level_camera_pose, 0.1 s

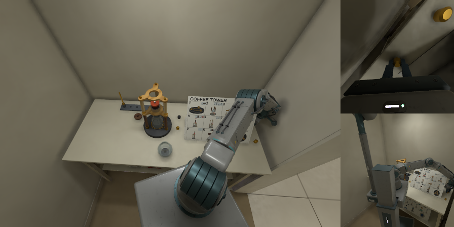R 565 843 572, -11 99 11, -73 0 -68, 21. Base. Head -19 52. Camera 862, 0 79 62, 100 0 0
R641711393489599511427500432021 B500500500 E500500

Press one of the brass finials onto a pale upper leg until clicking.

R642708393491599508433500426000
